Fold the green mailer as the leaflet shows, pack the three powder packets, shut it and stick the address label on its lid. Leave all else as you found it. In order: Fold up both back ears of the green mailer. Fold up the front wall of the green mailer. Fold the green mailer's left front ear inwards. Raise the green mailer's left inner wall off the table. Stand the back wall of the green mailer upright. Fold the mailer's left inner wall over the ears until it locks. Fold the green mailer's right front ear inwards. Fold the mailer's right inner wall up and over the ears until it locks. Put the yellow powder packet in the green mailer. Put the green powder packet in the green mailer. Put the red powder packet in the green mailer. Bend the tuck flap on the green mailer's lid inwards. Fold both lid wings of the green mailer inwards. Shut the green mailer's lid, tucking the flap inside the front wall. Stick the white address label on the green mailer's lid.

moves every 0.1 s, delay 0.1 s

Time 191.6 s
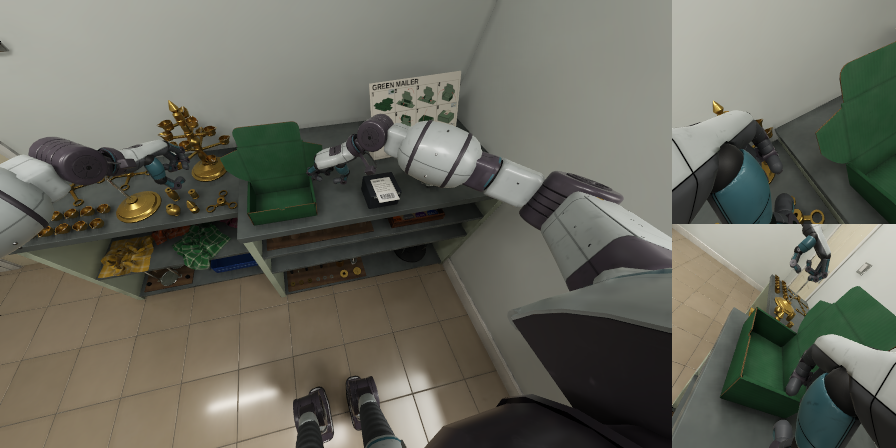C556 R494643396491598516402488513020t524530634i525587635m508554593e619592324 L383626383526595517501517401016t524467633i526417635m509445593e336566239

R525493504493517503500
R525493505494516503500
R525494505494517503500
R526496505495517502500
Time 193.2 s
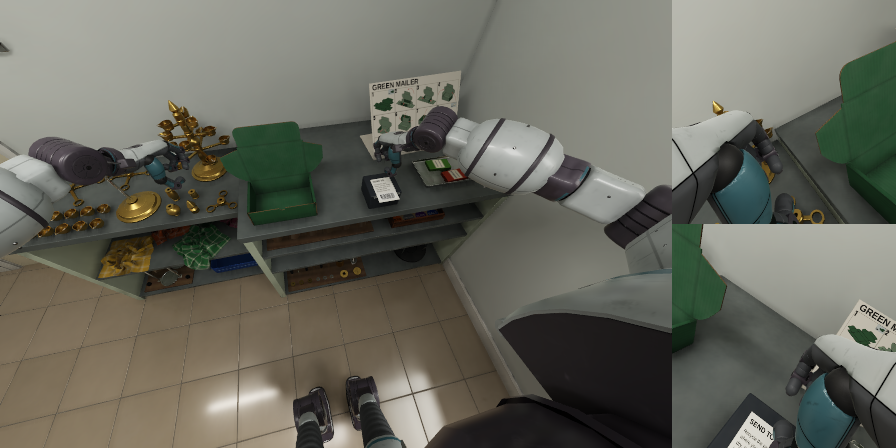C556 R543638408491600503467494594020t524530634i525587635m508554593e643582305 L383626383526595517501517401016t524467633i526417635m509445593e336566239

R532502511499518497500e503496499
R532501511499519497500e501498500
R532502511498519497500
R532501511498519497500
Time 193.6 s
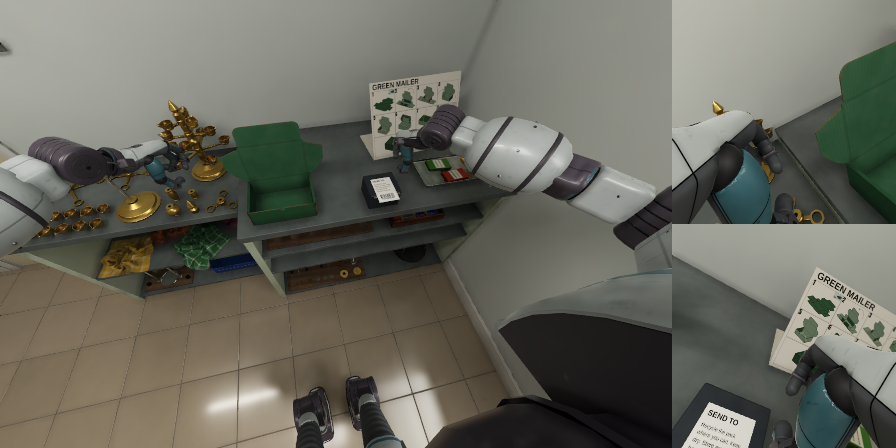C556 R558639412495600503495497600020t524530634i525587635m508554593e645580303 L383625383526595516501517401016t524467633i526417635m509445593e336566239

R531502510498519497500
R531501510499518497500
R529500509499517498500
R518500506499511498500
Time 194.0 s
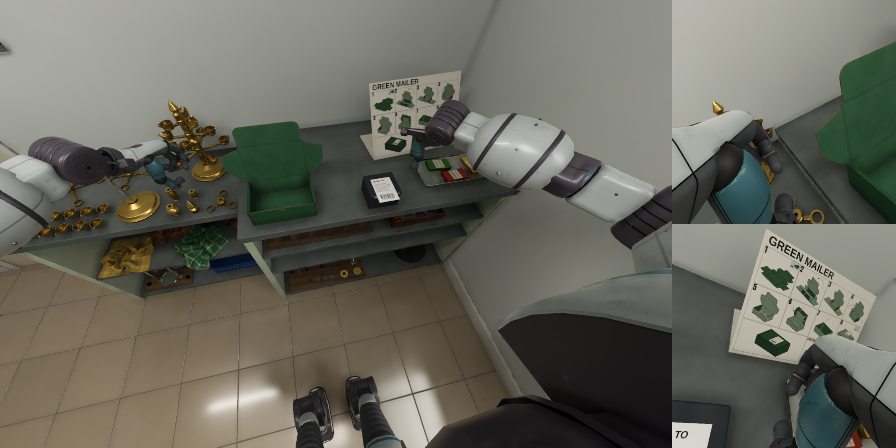C556 R572639417499600501523500597020t524530634i525587635m508554593e644581304 L383625383526595517501517401016t524467633i526417635m509445593e336566239

hold
R499501500
hold
hold
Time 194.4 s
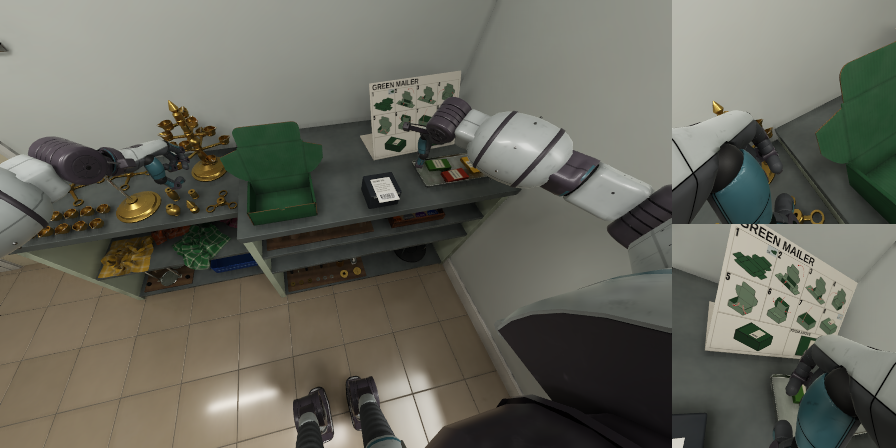C556 R577639418500600500532500595020t524530634i525587635m508554593e644581304 L383625383526595517501517401016t524467633i526417635m509445593e336566239

R500500500
Lt500501502i500498503m500500501
Lt500507510i499489513m499499514
Lt501521518i500472519m498486539
Lt502537517i502464515m497450556
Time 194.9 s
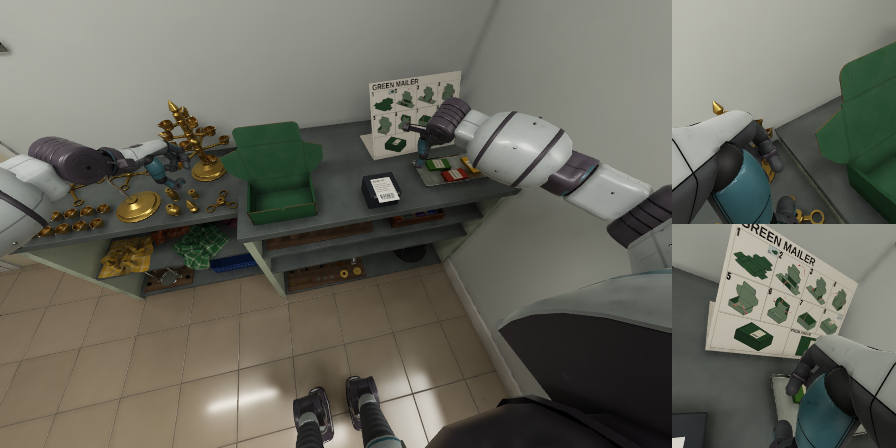C556 R576639418500600500532500595020t524530634i525587635m508554593e644582305 L383625383526595517501517401024t524472640i525409645m508446602e336566239

Lt498535509i505469505m498435545
Lt498524501i505485499m499447520
Lt497510499i503493499m500472503
Lt498505499m500485500
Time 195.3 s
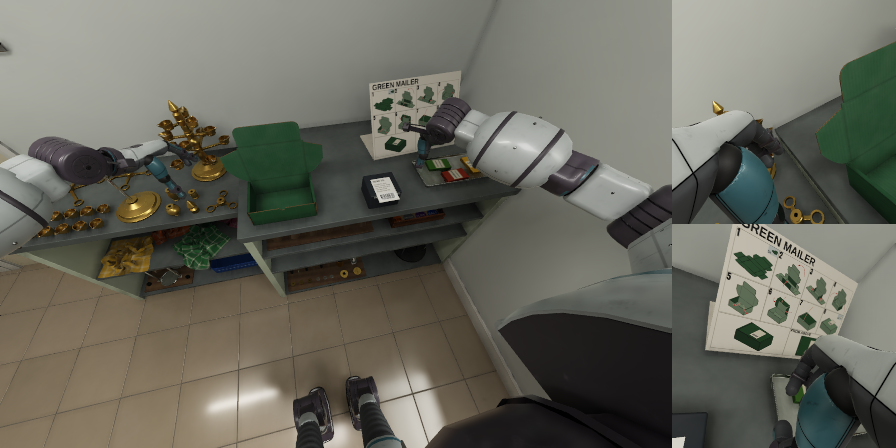C556 R576639418500600500532500595020t524530634i525587635m508554593e644582305 L383625383526595517501517401113t523511653i529373654m506381655e336566239

Lm500491500
Li500499500
hold
hold
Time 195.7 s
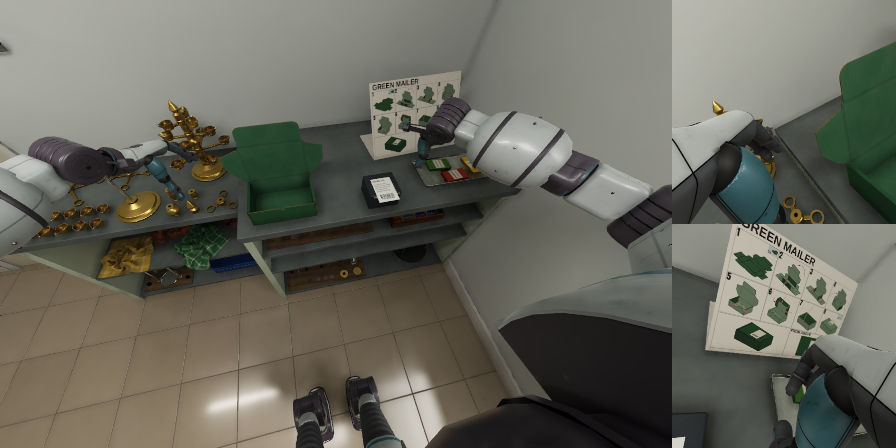C556 R576639418500600500532500595020t524530634i525587635m508554593e644582305 L383625383526595517501517401119t521514652i530370653m505370655e336566239

hold
Ri500501501
Rt501495507i499508509m500501509
Rt500481517i500523518m498513536
Rt501470519i502535516m497546556
Rt499467511i504531507m498571548
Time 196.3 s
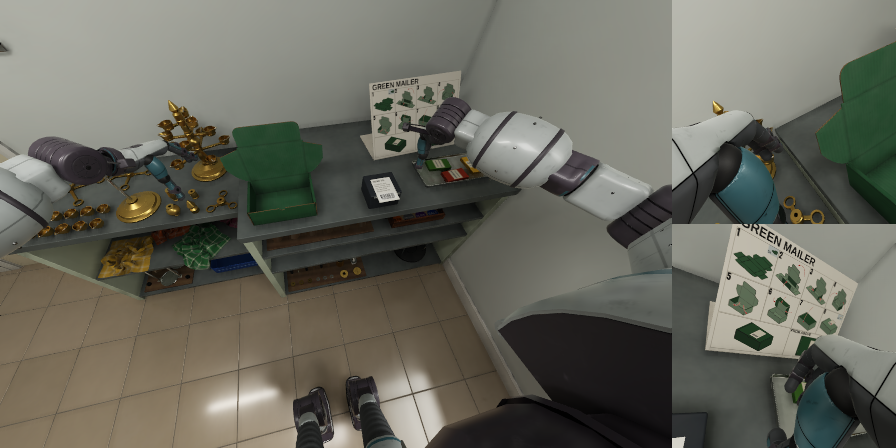C556 R576639418500600500532500595043t525518646i524604651m507559618e644582305 L383625383526595517501517401119t521514652i530370653m505370654e336566239

Rt498476502i505515501m499562524
Rt497487499i503504500m501529504
Rt498493499i502503500m500512500
hold
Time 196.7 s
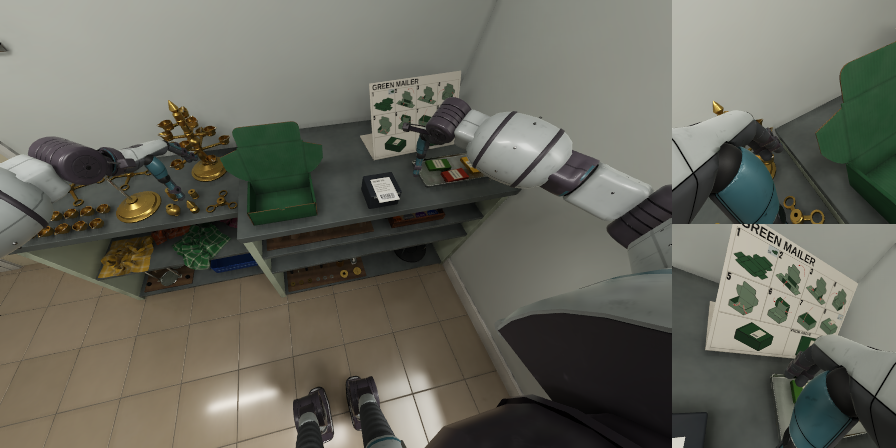C556 R576639418500600500532500595118t522488652i529627654m506625654e644582305 L383625383526595517501517401119t521514652i530370653m505370654e336566239

hold
hold
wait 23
R510502503500503500500t500501500i500496501m500499499 Lt500494501i500504501m500501500
R520504508500507500500t500505501i500492501m500495499 Lt500490501i500508501m500505500
